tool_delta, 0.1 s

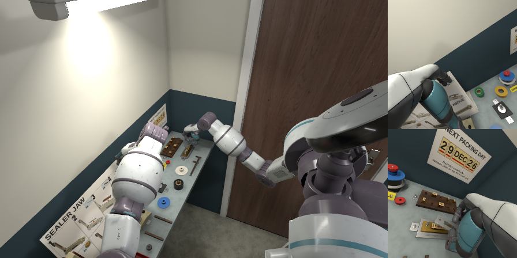R -9 954 1120, 0 100 1, -72 -1 69, 10, tips 25 36 134, 27 76 136, 8 55 79. L -243 734 693, 0 100 0, 94 0 -34, 119, tips 21 13 152, 30 -130 154, 6 -130 154. Base. Camera 1884, 1 60 80, 100 -1 0

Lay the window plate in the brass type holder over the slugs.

R511502500501501482490t501508497i501494497m500500500 L500500500 B500500500
